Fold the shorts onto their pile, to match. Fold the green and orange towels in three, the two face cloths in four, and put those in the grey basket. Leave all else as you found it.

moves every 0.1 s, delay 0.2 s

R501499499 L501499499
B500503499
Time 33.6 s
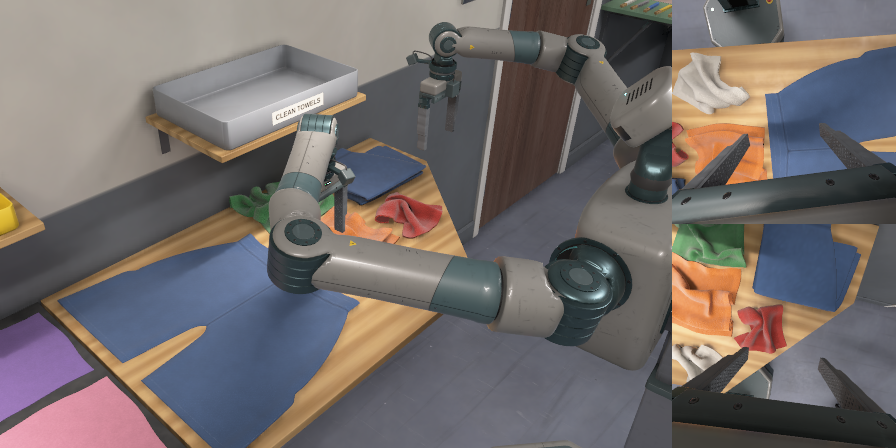C534 R565703650500600500563500578128e650646647 L489714547500600500437500422128e485659463

B501510496
B502520493
B502530489
B503540486
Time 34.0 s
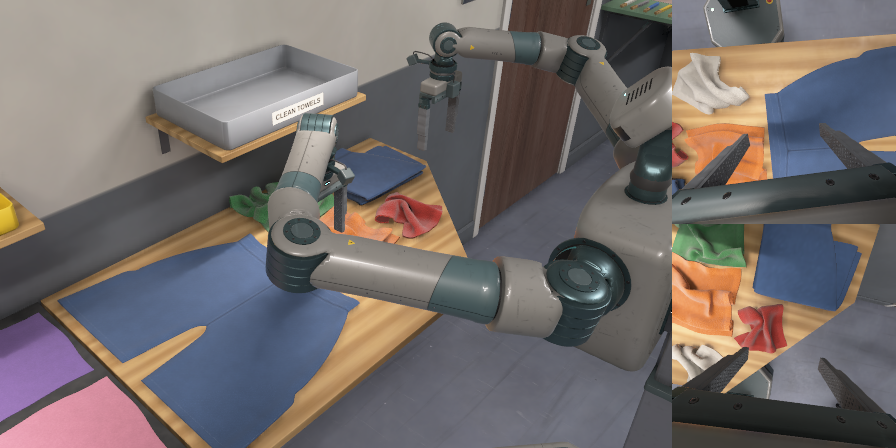C534 R565703650500600499564500577128e649646646 L489714547500600500436499423128e484659463

B504548482
B505556480
B505562478
B506566476
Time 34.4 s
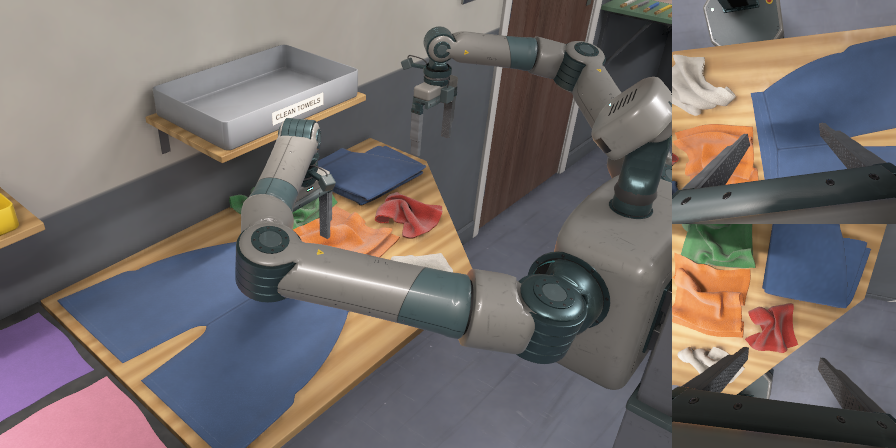C534 R560703640500600500567500574128e644646634 L479714541500600500433500426128e472659458

B507569474
B507571474
B507572474
B506571474
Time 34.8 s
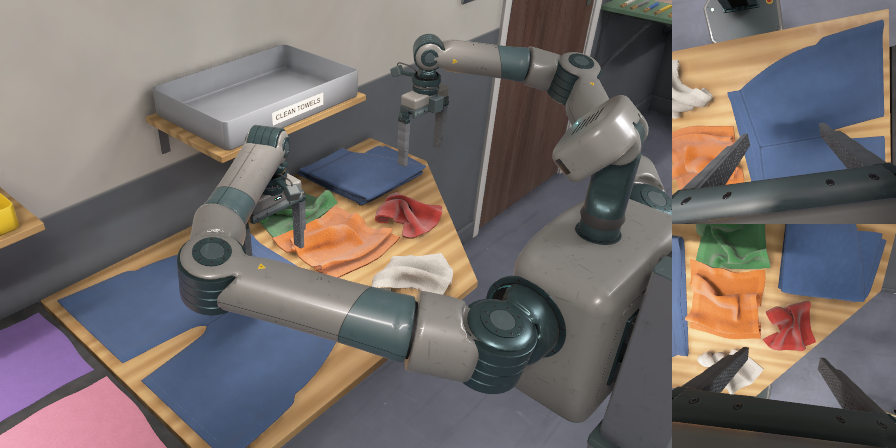C534 R551703626500600500572500569128e636646615 L464714533500600500428500431128e452659451

B506568475
B506564477
B505558479
B504551481
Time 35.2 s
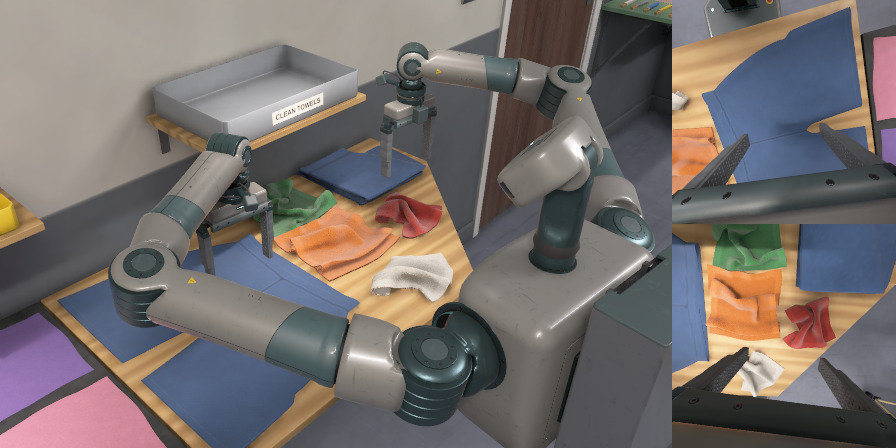C534 R541703611500600500577500564128e624646594 L447714525500600500423500436128e429659444

B504543484
B503534487
B502524491
B501514495
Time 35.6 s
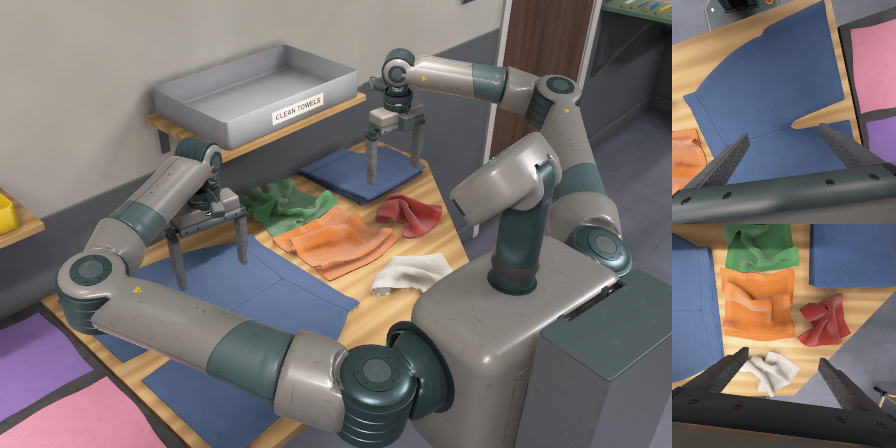C534 R533702602500600500580500560128e615646580 L434714521500600500420500440128e411659440

hold
hold
hold
hold
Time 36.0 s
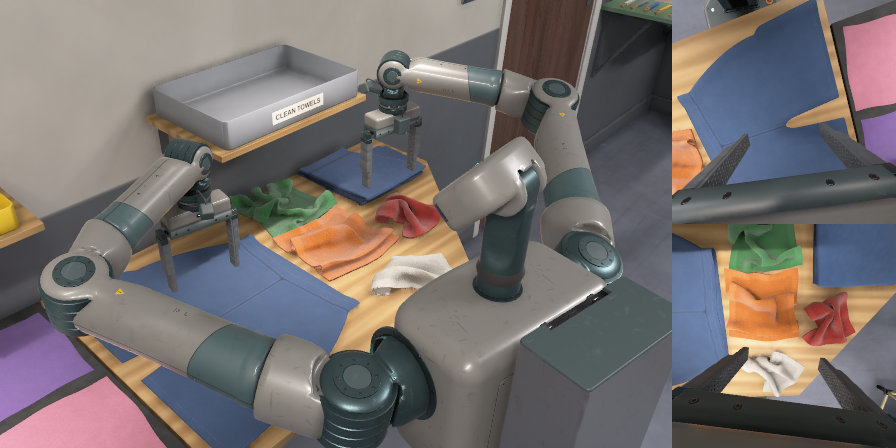C534 R531703600500600500581500559128e612646575 L431714520500600500419500441128e406659440

hold
hold
hold
hold
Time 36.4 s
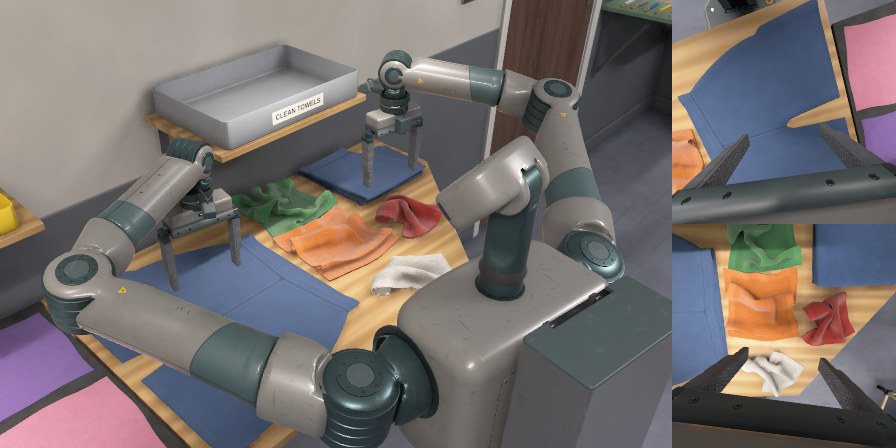C534 R531703600500600500581500559128e612646575 L432714520500600500419500441128e406659440

R499501497499504500497 L499500500501500501500
R497504495499508500491 L496502500502501501493
R494508492497513499500 L492504501503501502500
R492511491497517499494 L489506501504501502491
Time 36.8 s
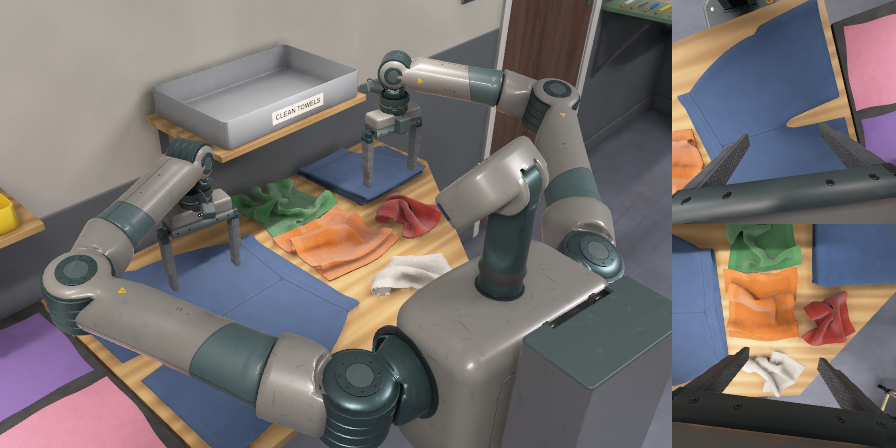C534 R531703600500600499582500557119e612646575 L431714520499600500419500441128e406659440

R489512490496520499500 L488507502504501503500
R488513489496522499494 L487507502504501504495
R488513489495522499500 L487507502505502504500
R488513490495522499494 L487506501505502504496
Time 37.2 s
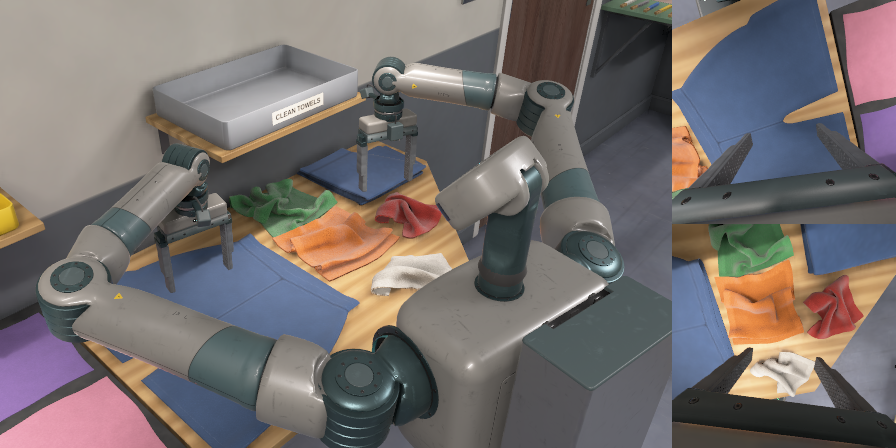C534 R528707597501600495592501539107e609648576 L428717521497600504418500442112e405660437

R487513490495521499500 L487507501505502503500
R486513490496521499494 L487507502505501503496
R486514490496521499500e486505501 L486508502505501503500
R486514491496522499495e486505501 L485507501505501503495
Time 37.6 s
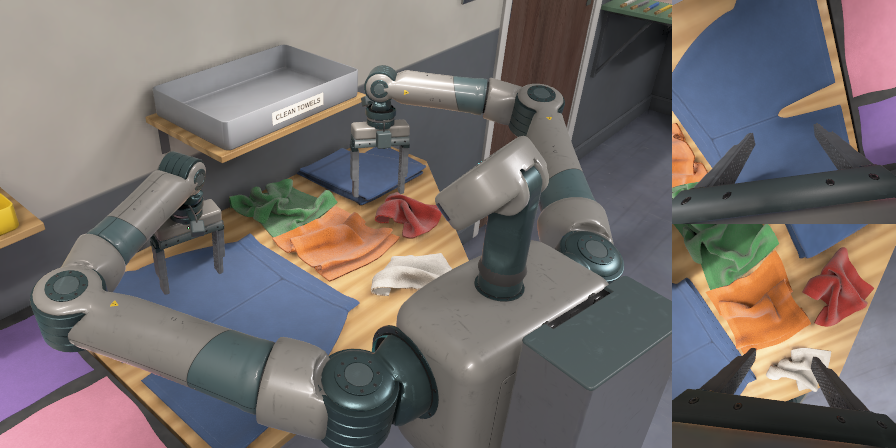C534 R523712594500599489599502515095e605650576 L423719522493599510417500444104e403662434

R486514490495521500500e488505501 L486507501504501503500
R485514490495521500495e489508501 L486507501504501504496
R485514490495521501500 L486508501505502504500
R484514491494521503496 L486508500505502504495
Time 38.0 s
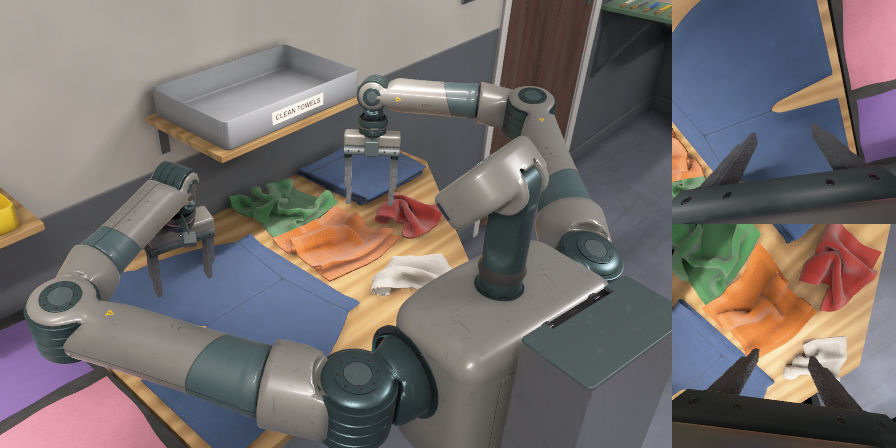C534 R518717591498599484599500489085e602651577 L418722523490598516416500445095e402664431

R483514491494521504500 L486508500505502503500
R483515491493520505495 L486508500505502503496
R482515492493520505500 L485508500505502503500
R480515492493520505496 L485508500505502503496
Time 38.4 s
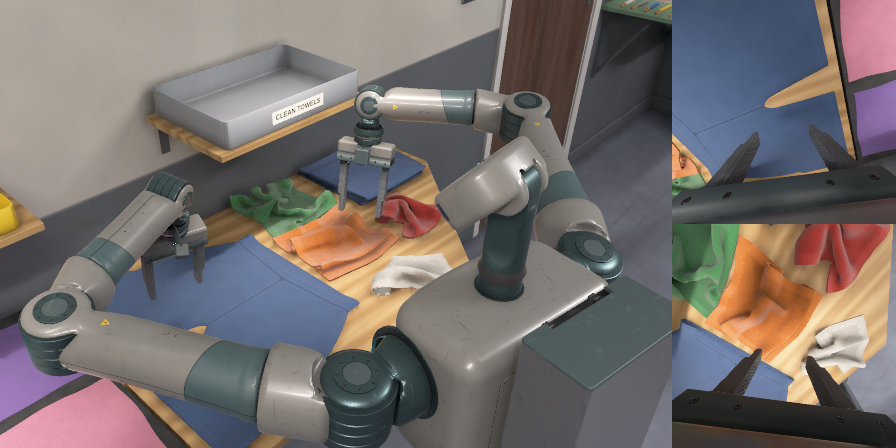C534 R512722589490597479594502465076e600654577 L413725524487597521415500447086e401667427

R479515493494521505500 L485508500505501503500
R479515493494521505496 L484508500505501503495
R479515493494521505500 L485508500505501503500
R479515493493520505495 L485507500505502503496
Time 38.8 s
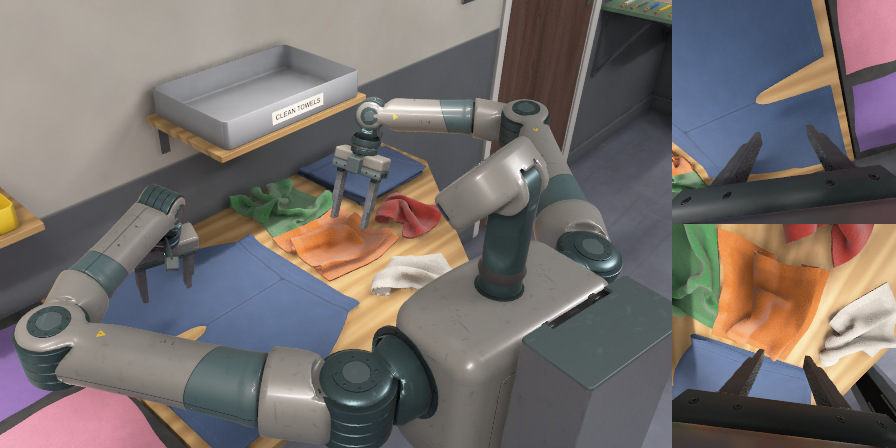C534 R505727587479595475582503443068e601659578 L408729524484595527414500449077e400669423

R478514494493520505500e497511501 L485507500505502503500
R478513495493520505496 L484507500505502504495
R476511496494520506500 L484507501505502504500
R475512496494520506500 L483507501505502504495
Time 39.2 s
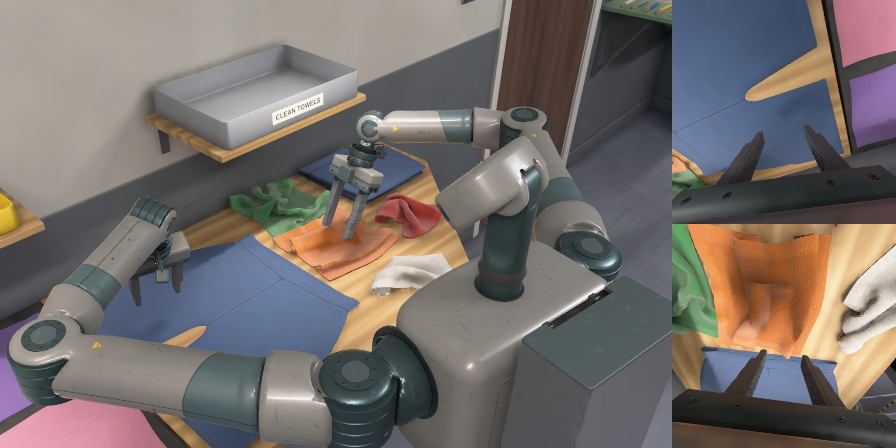C534 R498733585468591474566502425059e601663579 L402731525482593533413501451068e399672419

R470513497495520508500 L481508502506503503500e499507488
R464515499496520509495 L478509502507504504495
R459514501496520510500 L475510503508504504500
R456514502496520510497 L474510503508504504494
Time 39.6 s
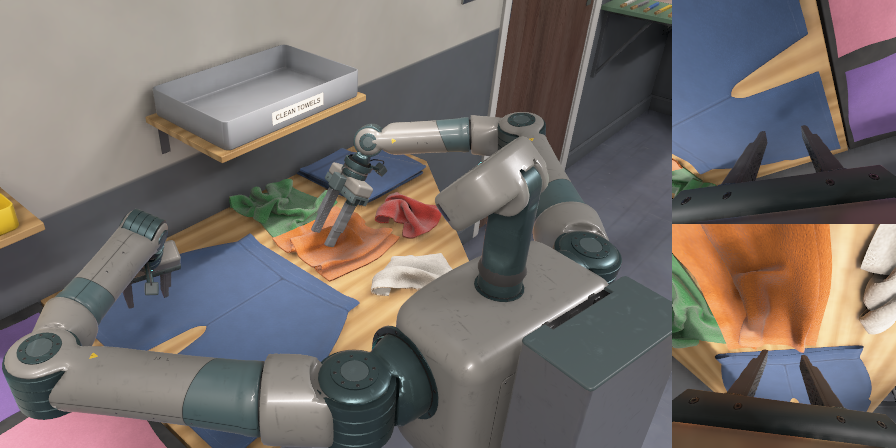C534 R488737584456587477546501411054e600667579 L396734526479590539412500453058e398675415

R455512505497520510500 L475509504508505504500
R455511506497519510500 L476507504508505504500
R461508507498516509500 L480506504507504504500
R470505506498512507500 L485503503505503503500
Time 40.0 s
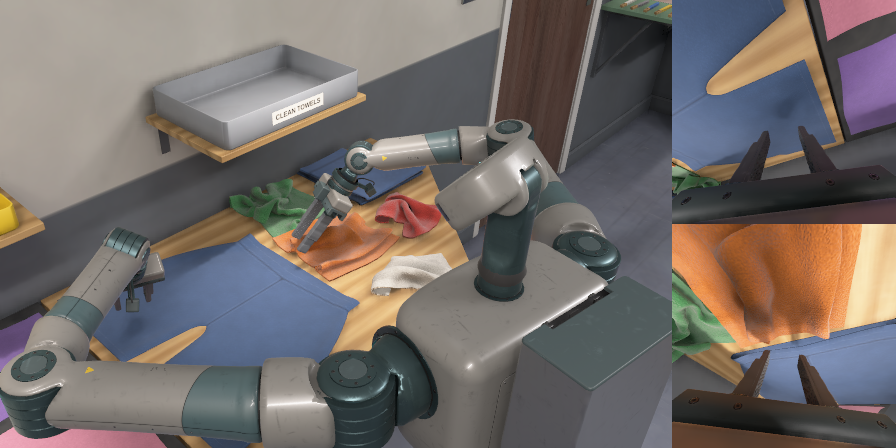C534 R473743586442580486524501403051e595671579 L387738527478585548409500458052e398678410

R483502504499508504500 L491501502
R493500502 L497499501502501501497
L500498500501500501500
hold
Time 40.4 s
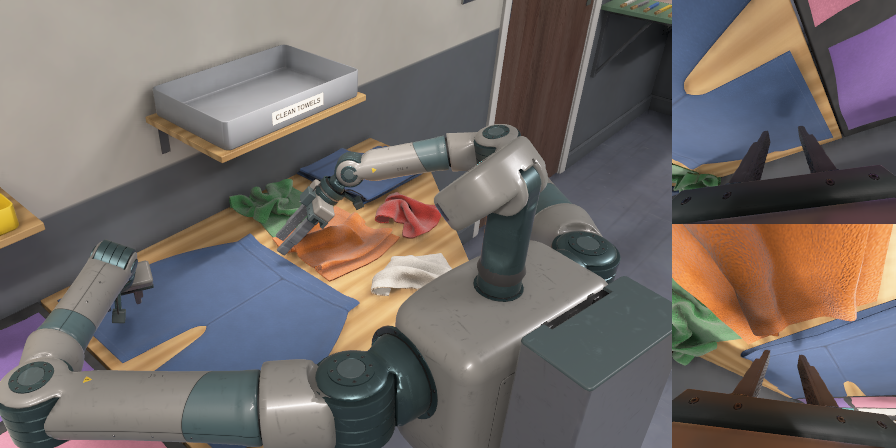C534 R463745588435576493511500401051e589674578 L382740528478581554408500461052e398681407

hold
R501499500
hold
L502499500
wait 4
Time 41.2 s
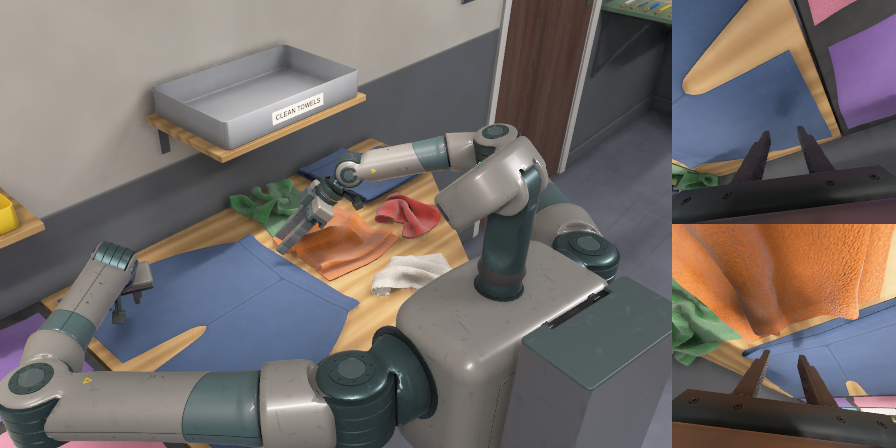C534 R463745589435576493510500401051e589673578 L382740528477581554408500461049e398681406

R502498499e498499500 L502498500e500500503
Re499499500 Le500499502
hold
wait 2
R497500501 L494500503500501500500
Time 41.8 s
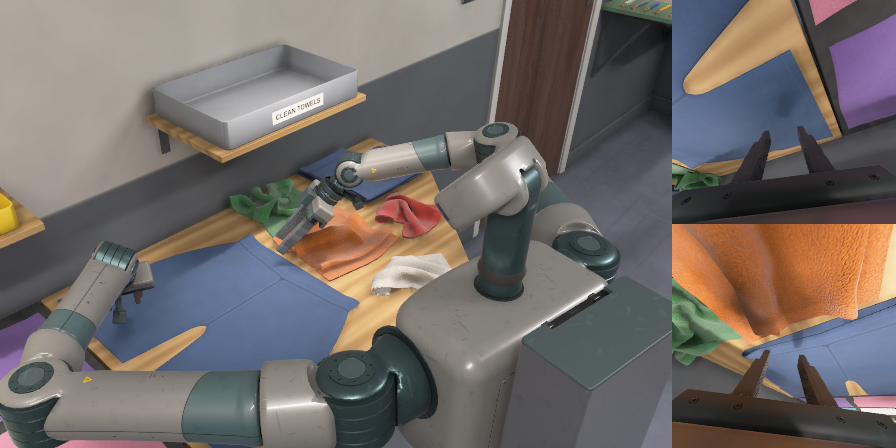C534 R463744588435576494510500401051e589672578 L382739529477581554408500461049e398680406

R492501504500501501500 L486503508501503500500
R484502507500502501500 L474506515502505501500
R479503510500503500500 L466509520503506501500
R475504511500504500500 L460510523504507501500
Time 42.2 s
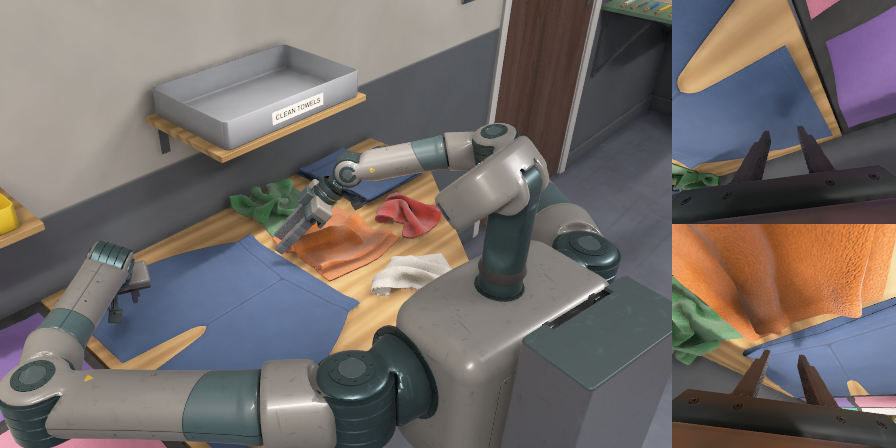C534 R461745589435575494510500400051e588673578 L380740530478581555407500463049e398681407

R474504512500504500500 L459511523504508502500
R474505512500504500500 L458510523504509502500
R473504512 L459510524503509502500
R473505512 L459510525502508501500
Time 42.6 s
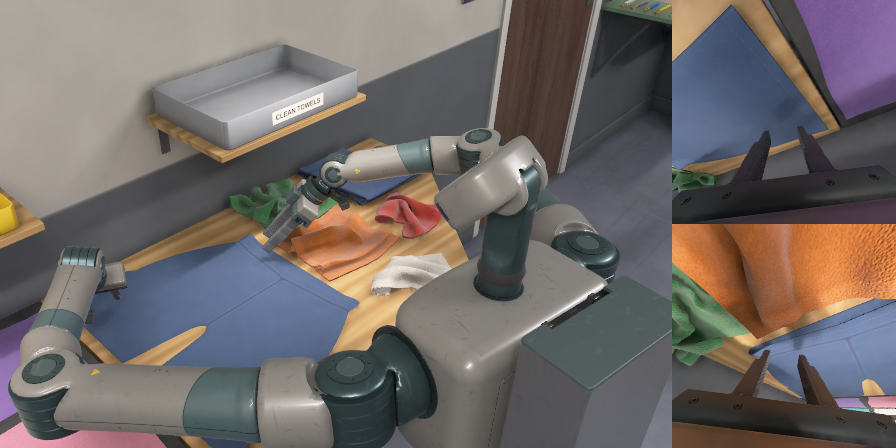C534 R453746594435576496506500400051e580675577 L366744538483578560404501471049e399684414

R474506512 L460510525501507501500
R479509510501501501500 L468512520501506501500
R485511508 L477513515500505501500
R492511505 L488514509
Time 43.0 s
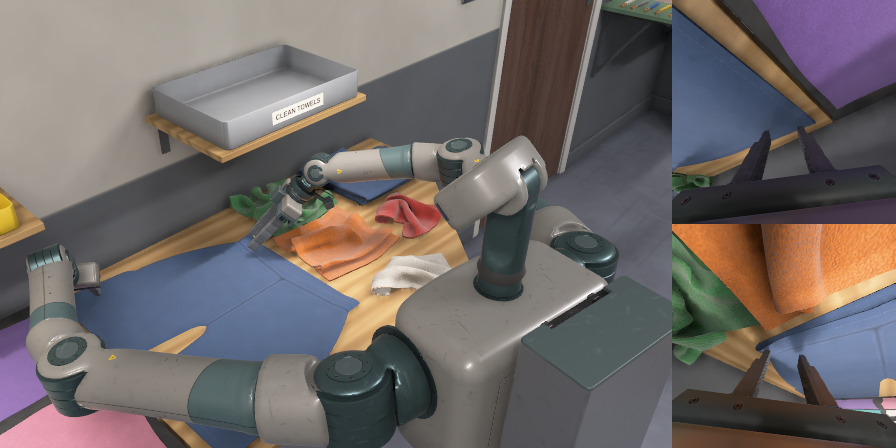C534 R444749598435576497504499400051e569679574 L352748547489577563402501481049e402689428

R497510503 L495512504500501501500
R500507501
L501502500
R501500499500500500497
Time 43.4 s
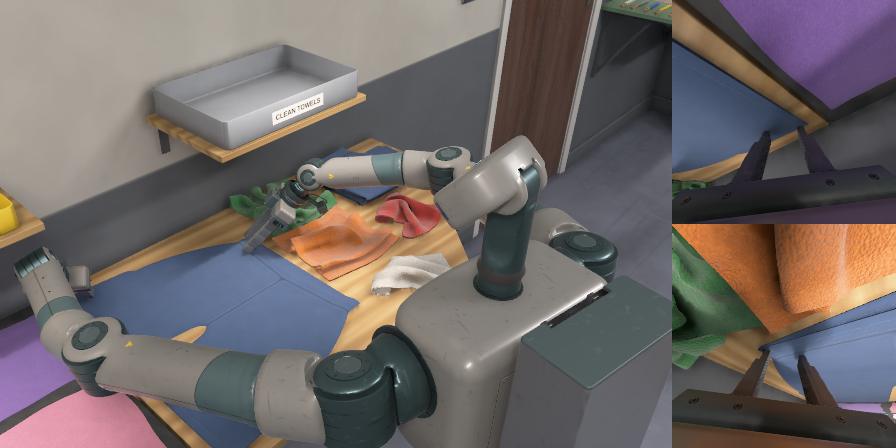C534 R440753600434575498503500400051e563684572 L347753551491577563401501485049e407692441

hold
hold
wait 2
R501501499 L502501499
R501503500500500500503 L501502499
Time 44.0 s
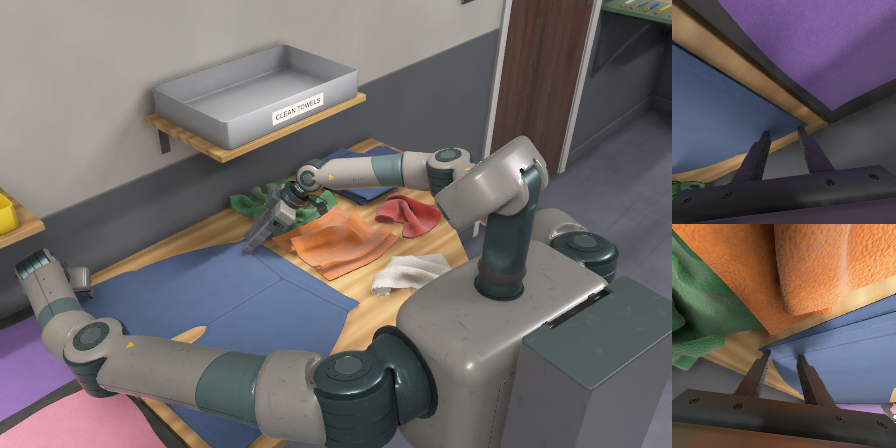C534 R440753600434575498503500400048e563684571 L347753551490576564401500485049e407693441

L501503499
hold
R501503499500500500497
hold
hold
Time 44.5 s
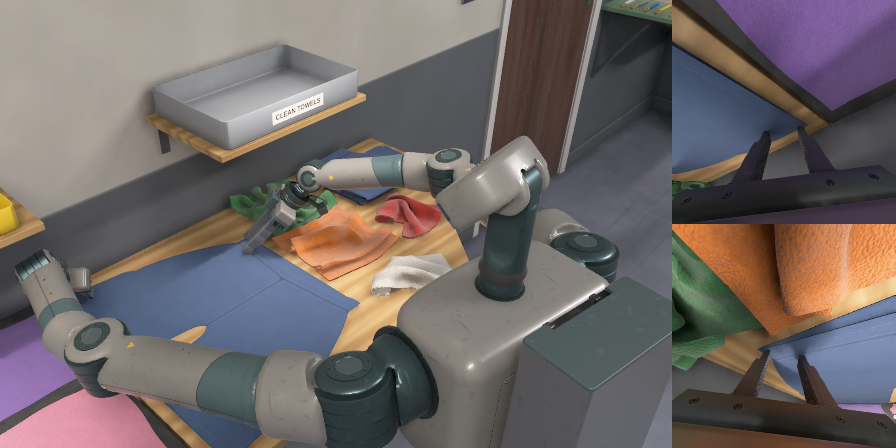C534 R440753600434575498503500400051e563685571 L347753551490576564401500485049e407693441

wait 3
R501502498500500499494 L503503500499500500492
R502502496500500499490 L505502500499500500490
R502502494500500499490 L507502501499500500490
R502502494499500499490 L507502500500500500490e499498500
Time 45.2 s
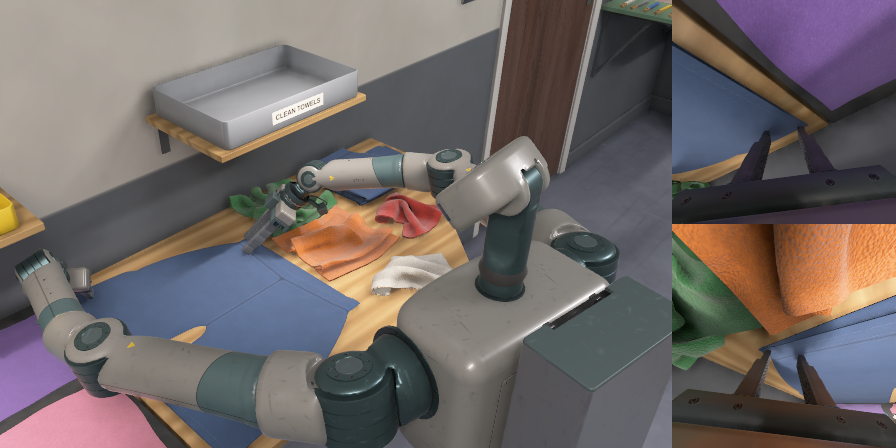C534 R440753600434575498503501400047e563685571 L347753551490576564401500485045e407693441

R502502494 L508502500e499499500
R502502494500500500490 L507502500500500500490
R502502493500500500490 L508502500
R502502493500500500494 L507502500499500500492
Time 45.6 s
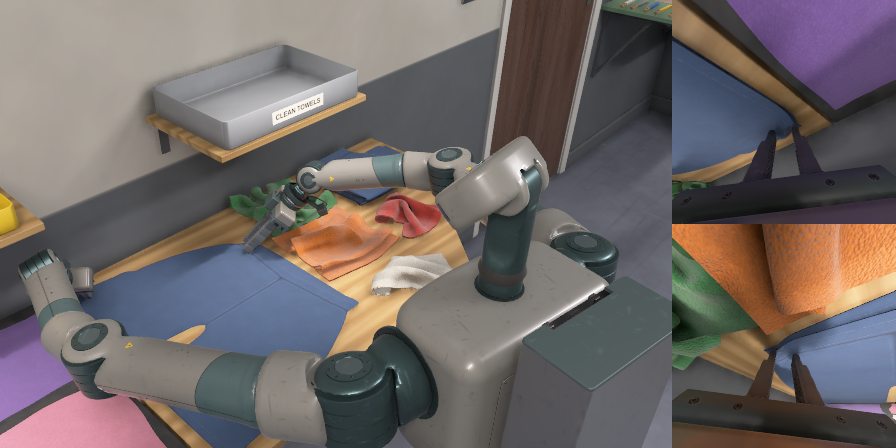C534 R440753599434575498503500400028e563684572 L349753551490576564401500485030e406692439

R501502493 L508502500
R501502493500500499493 L508502500499500499494
R501502493500500499494 L508502500499500499494
R501502493 L508502500
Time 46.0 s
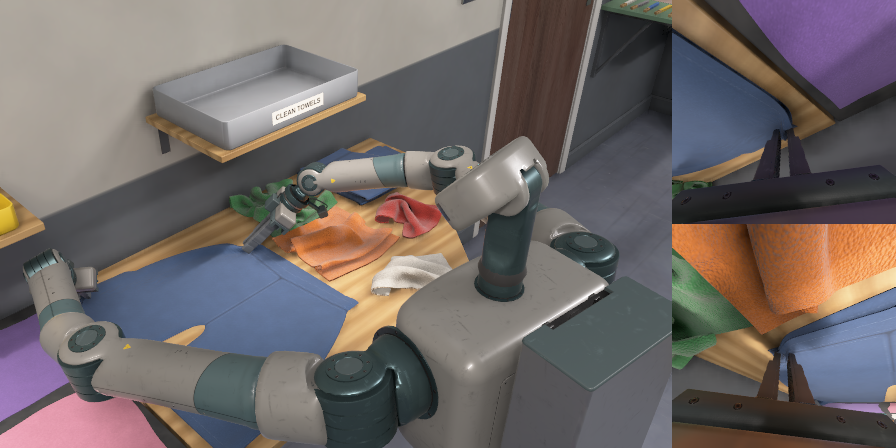C534 R440753597434575498503500400013e564683572 L351753552490576564401500485012e406692438

L506502500
hold
hold
R502498497501500499500 L504495499499498503500
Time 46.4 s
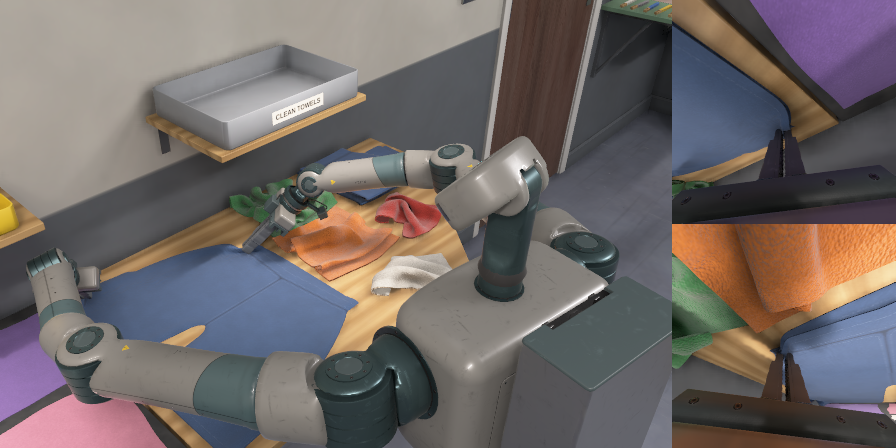C534 R440753595434575499503501400006e565682572 L352753552490576564401500484004e405692437

R503494496503501499500e499488500 L506487497499496506500
R505487495506501499500e502477501 L509475494499492511500
R507481495508502500500 L511464490499490514500
R508477494509502500500 L515458488499489516500
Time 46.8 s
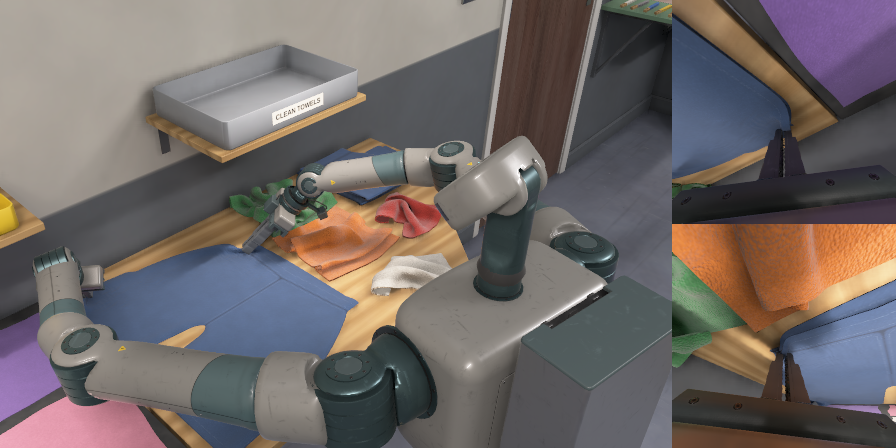C534 R441753595435576500502503400006e565681572 L353752551485576563402496482004e404691435

R509477494510503500500 L517458487499488517500
R509478493510502499500 L517459487499489517500
R510478493511502499500e499464496 L517458486498490517500
R511478491511501498500 L519457483497493515500
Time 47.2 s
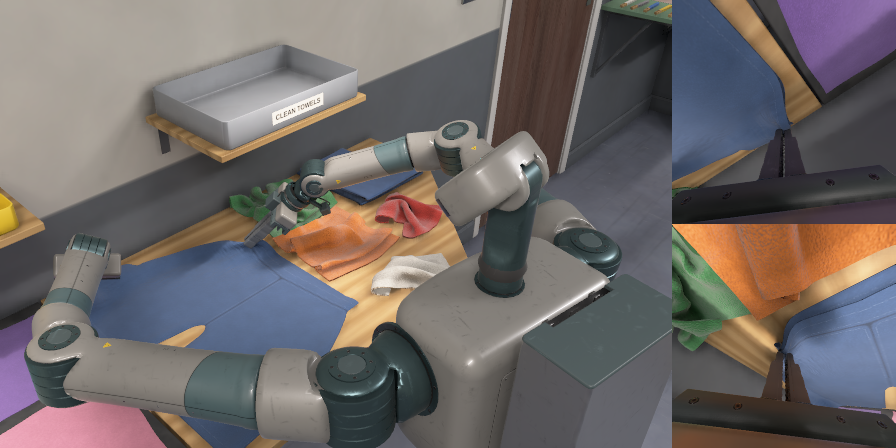C534 R443746593435575511500514401006e567669573 L357739547463572559408477469004e401681425

R512477490511500498500 L522456481496496514500e498483492
R514477489511499498500 L524456479494498513500e499477493
R515479488511498498500 L525458478494500512500
R516481488511498498500 L527461478493501511500
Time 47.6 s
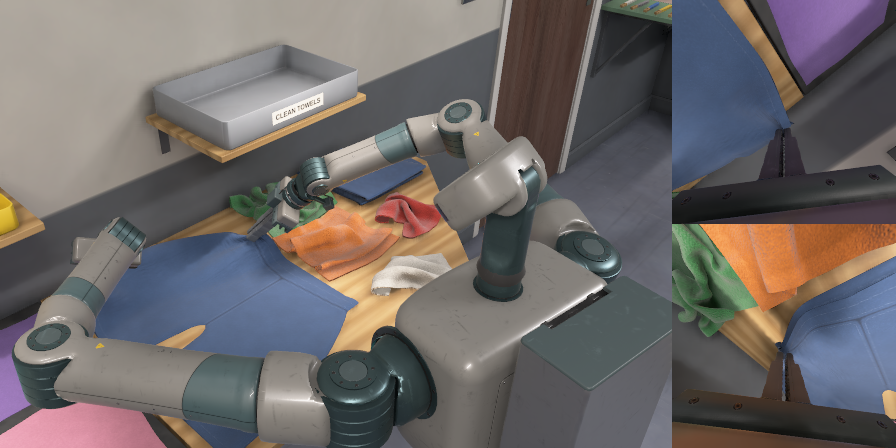C534 R446739590437575521499526403006e567657572 L363725541446565554416461463004e399676420

R515480488511498498500 L527462477493502510500
R515481487510497498500 L529464475493505507500
R515481486509496498500e506483498 L529464475494509504500
R516482486509495498500e507483498 L530465474494512502500
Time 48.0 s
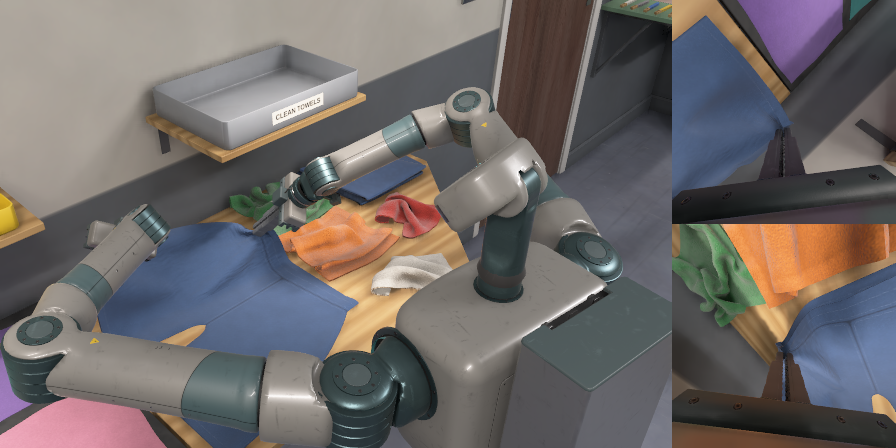C534 R450732586438573529502538408006e570650572 L372711534438561550422447467004e399668416

R517482486509495498500e508483498 L531467473493514501500
R518485486508495498500e509486499 L533469472493514500500
R518485486507495498500e510487499 L534470472494515498500
R518486485506494498500e511487499 L534471472495516496500
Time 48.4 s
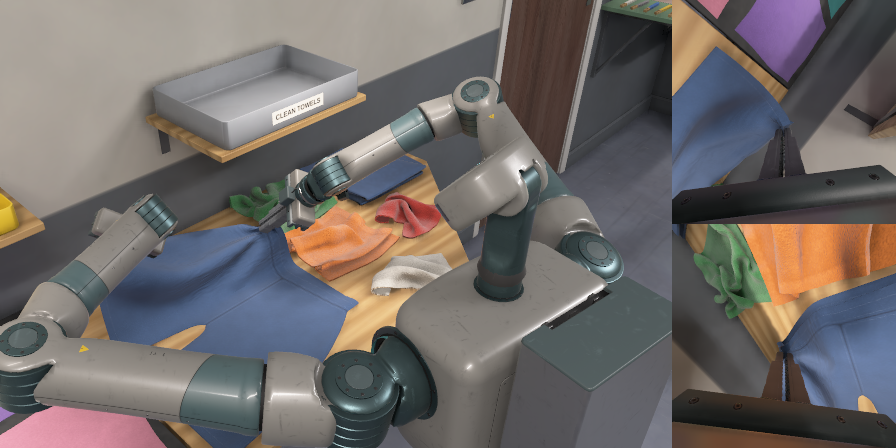C534 R455726581439571533508548413006e574644571 L381700524443562554420443482004e398662407

R518485485506493498500e513487499 L535473471495517495500
R519487484505493499500e514488499 L536475470495518494500
R519488484505493499500 L537478469495518493500
R520492483505493498500 L538483469495518493500
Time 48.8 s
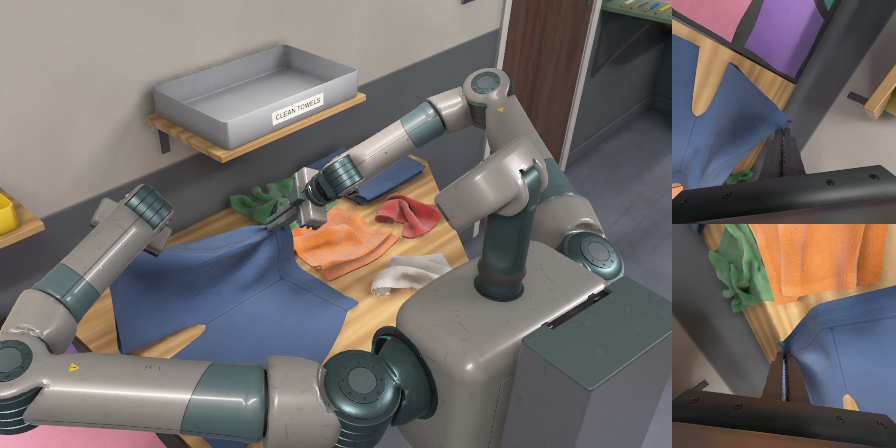C534 R461721576438570534516554417006e578639571 L392691514456568559416445501004e399657395

R520494483504493498500 L539489468495518492500
R521498483503493497500 L540497467495517491500
R521502483501493497500e512495501 L540502467495517489500e506504471
R521503484501494497500e511495501 L540507467494516489500
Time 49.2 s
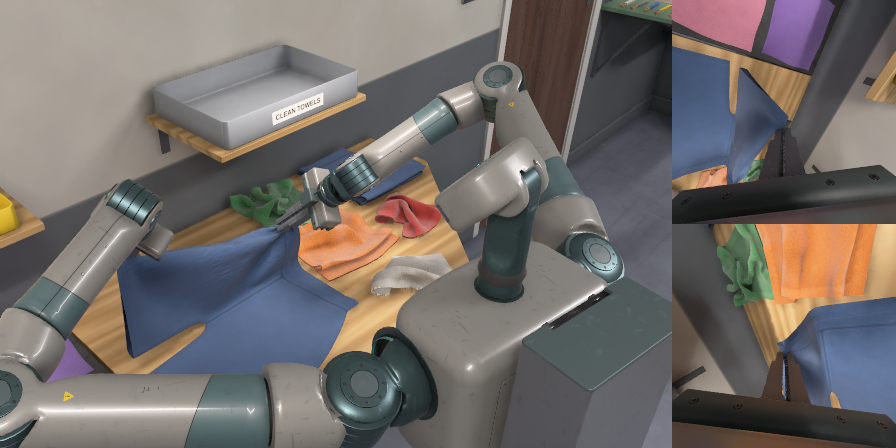C534 R467719570436570533523558422006e583636570 L404686503474574562415452522004e401657383

R520505484500494497500e511496501 L539510467494515489500
R520506483500494497500e510498501 L539514467494515489500
R520507483500493497500e511498501 L538515468495515488500
R520508484500494497500e509499501 L537517469495515488500
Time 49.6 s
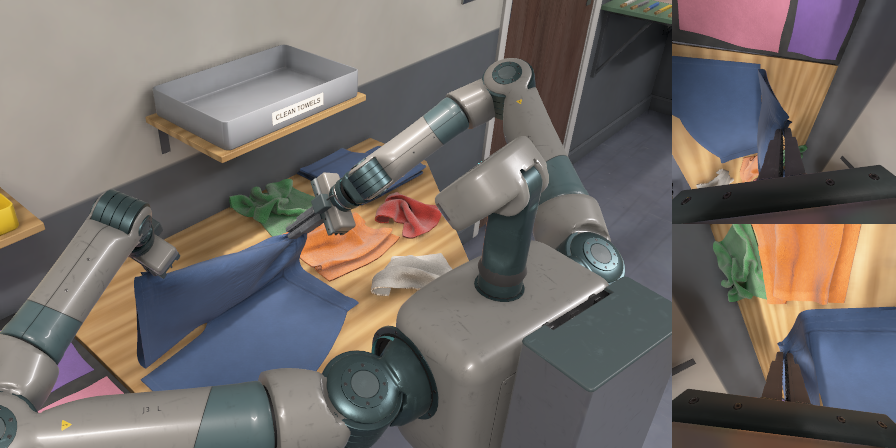C534 R473720564436572529531558425006e588634571 L417689491494580559415464540004e403659373

R518509485500495497500e507500501 L535519471496513489500
R513507489e502500500 L525514480497509492500
R507504495500498499500 L514507489
hold
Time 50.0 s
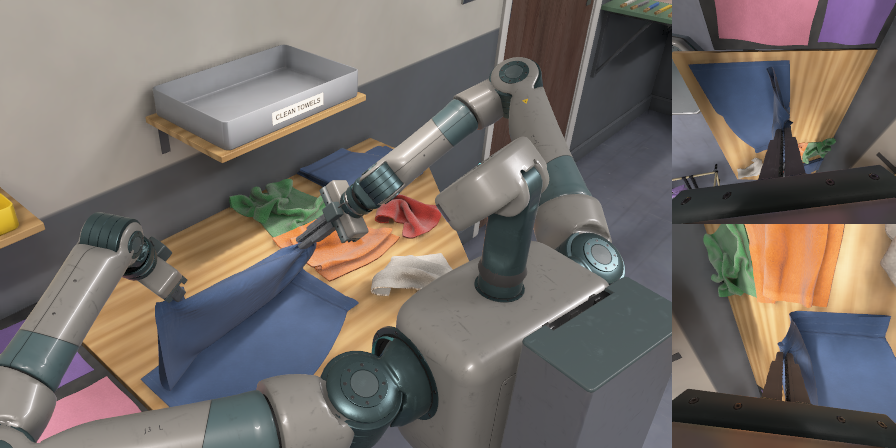C534 R479723559437574524538556427006e591634571 L428695481514583554420478555004e405663364

hold
R502499500
hold
hold
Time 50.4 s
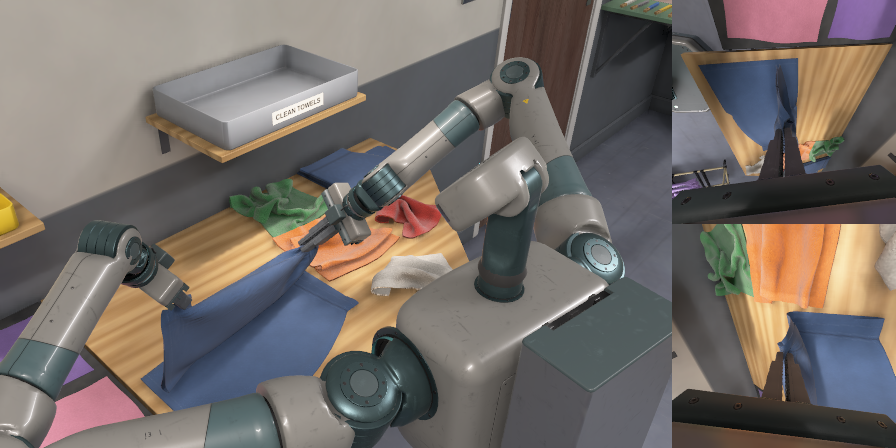C534 R480724558437574523539556427006e592634571 L430696479518583553420480557004e405664362

hold
hold
hold
hold
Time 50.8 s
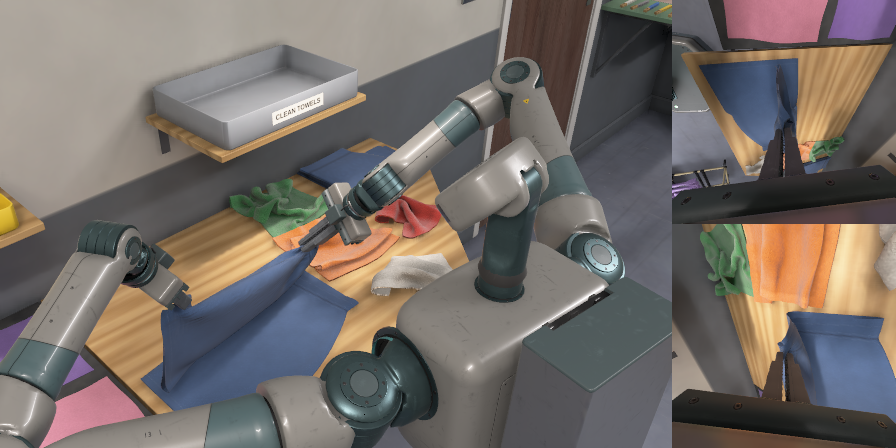C534 R480724558437574523539556427006e592634571 L430696479518583553420480557004e405664362

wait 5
R499497502 L497495503499501500500
R497495504501501501500 L493490507499501499500
R493493507 L486485513498502498500
R490492510500502501500 L481484518498503497500
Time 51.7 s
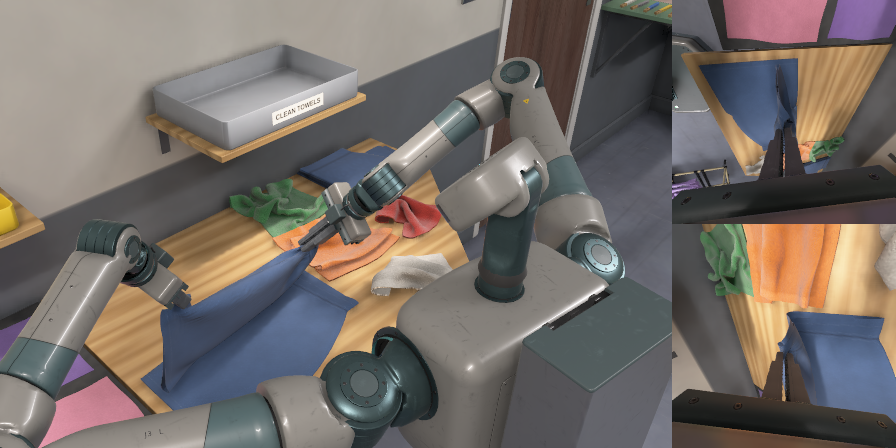C534 R480724558437574523539556427006e592634571 L430696479518583553421481558004e405664363

R488492512500502501500 L476486522
R487493513e491496497 L474490524
R488495512e490496497 L473493524501500500500
R488496511e490497497 L473496524501499501500
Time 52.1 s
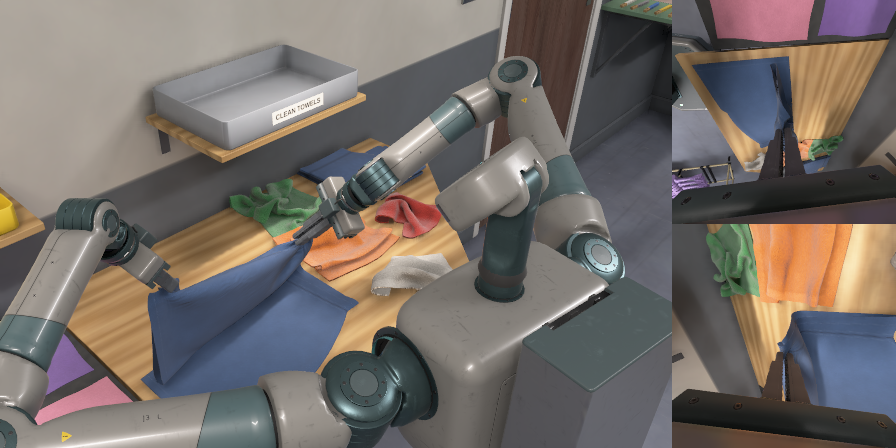C534 R476721562437573525537557426006e590633570 L423691486522584550422485560004e403661370

R490498510e490500498 L476501521
R493501508e492502499 L481507517501498502500
R499504503 L494514507501499501500
R505507497 L507519495501500500500
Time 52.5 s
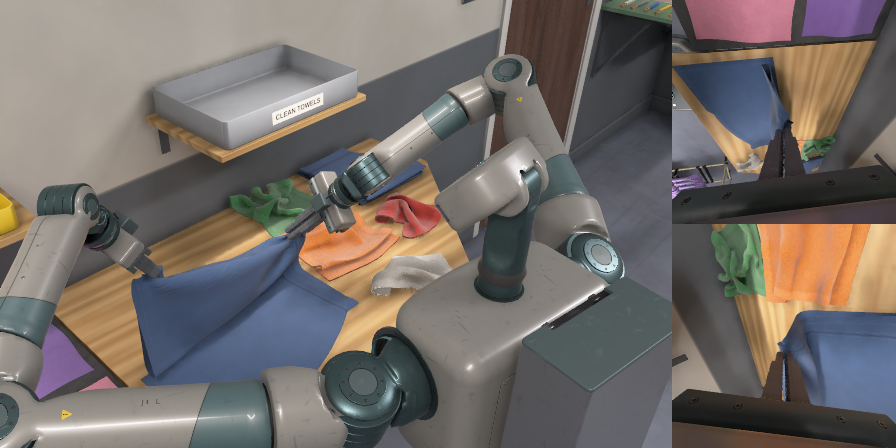C534 R472721566437573525537557427006e588632569 L414691494522583551421484560004e401660378

R511507492 L519518484501501499500
R513506489 L525516478500502498500
R514507488500499500500 L527515477499503497500e505507481
R514508489500498499500 L527517478498504495500e505506481
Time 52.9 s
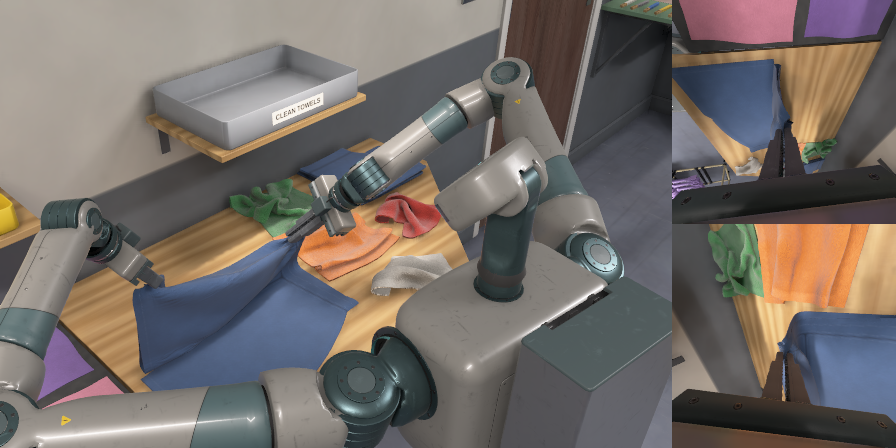C534 R473723565437573525537557427005e587634570 L415697493522583552421484560004e401663376

R513510490500497498500 L525521479498505495500
R513510490499497498500 L524523480499505495500
R512511490499497498500 L523524480499505495500
R512511490499498498500e503510504 L523525480498505495500
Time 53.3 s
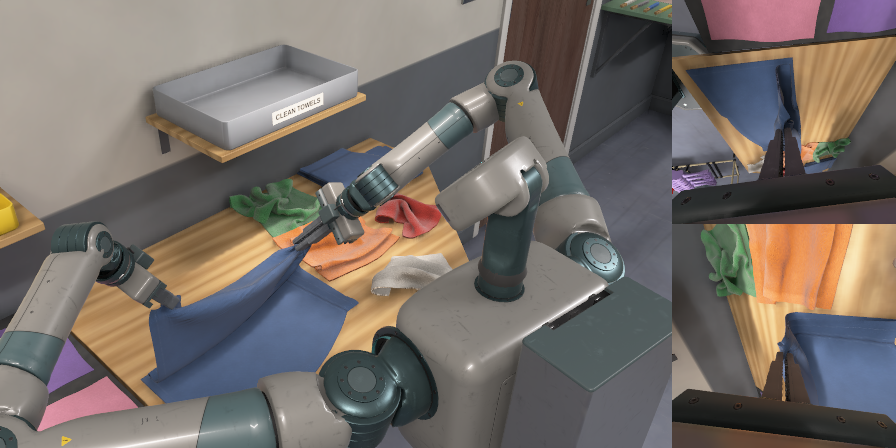C534 R477726561437574523539556427005e590636571 L424704485528582549423488563004e403665369

R512512491500498498500e504515506 L523525481498505496500
R512512491500498498500e504516506 L523525481498505496500
R512512491500497498500 L523525481499505496500
R512512490499497498500 L523524481499505496500
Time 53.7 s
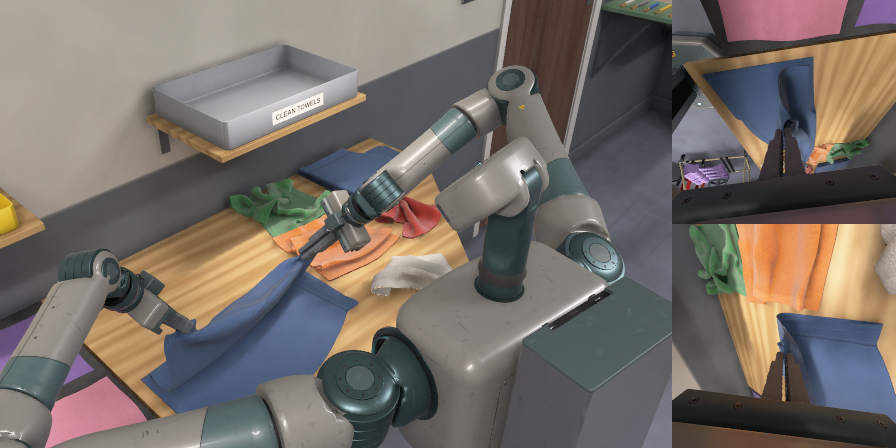C534 R480730558438576521542555428005e591639573 L431713478535581546427494568004e405669363

R512513490499497498500 L522525481499505496500
R512513491499498498500 L522526481498505496500
R512514491500498497500 L522527482
R512514491500498496500 L522527482499502498500
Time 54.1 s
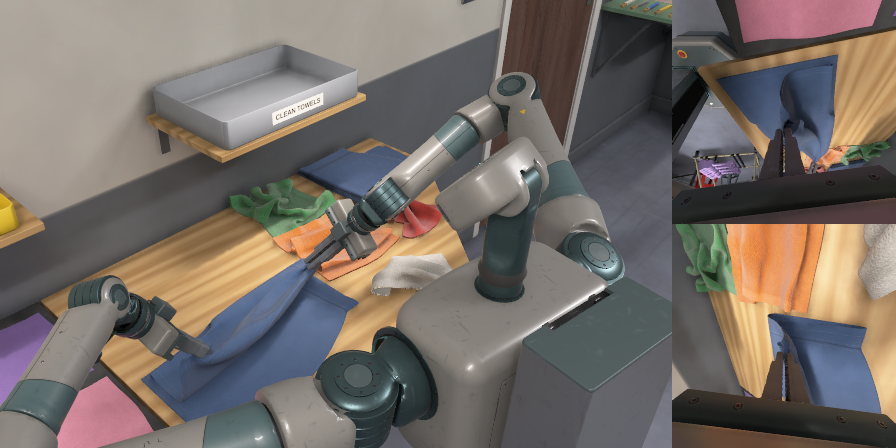C534 R484735554439577518546553429005e593643574 L438721472542580543430498572004e407672358

R512513491500499496500 L522527482499501498500
R511513491500499496500 L521527481499501498500
R511513491500499495500 L521527482499502498500
R511514492500499495500e494507501 L520528483
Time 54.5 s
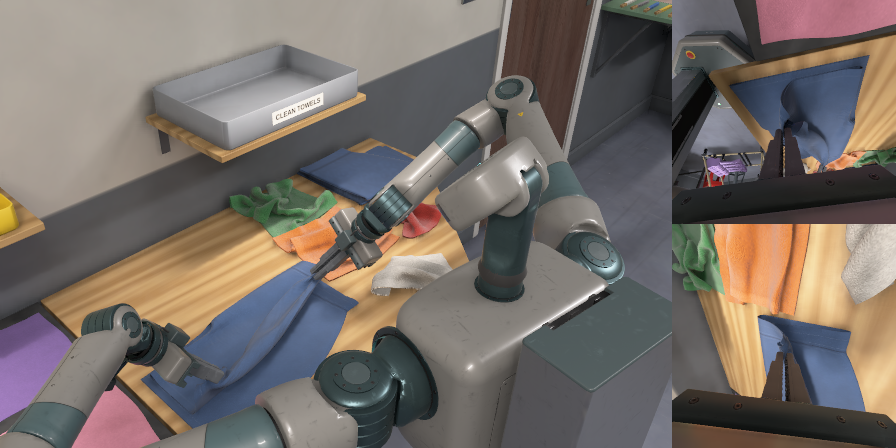C534 R487740551442580517550551430006e592645575 L445731465545579541432501574004e409674354

R511514492500499495500e496513503 L520528483
R510515491500499496500 L518528484
R509513493500499496500 L517524487
R507511494500499497500 L513520489
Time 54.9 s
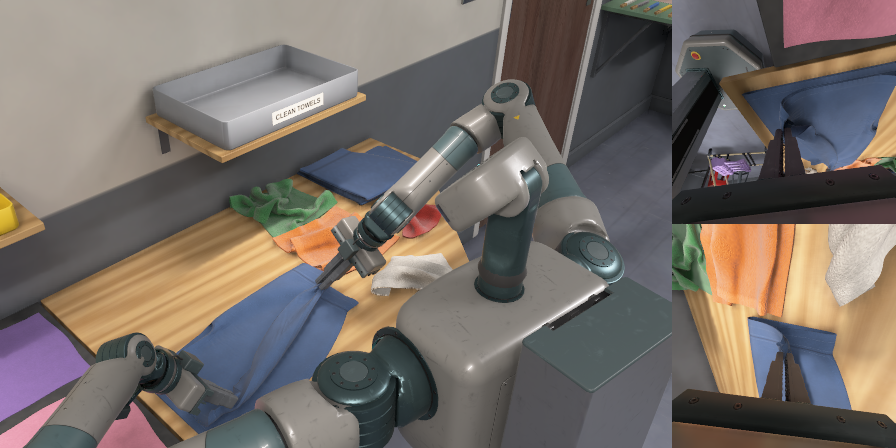C534 R490745548446583516553548430006e591647575 L451741459547579540433502575004e411676349

R506508496500499497500 L510515492
R505506497 L506511494
hold
hold
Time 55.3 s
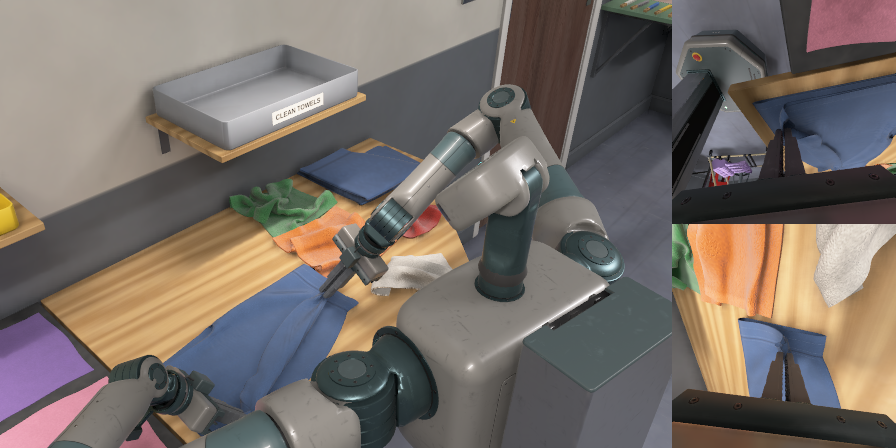C534 R492749546449585515556546431006e589650576 L455748456547579540433502575004e413676347

hold
hold
R503499499500500500520 L503499498500500499521
R505499497500500500540 L505499497500500499540
R507499496 L507499496500500500524
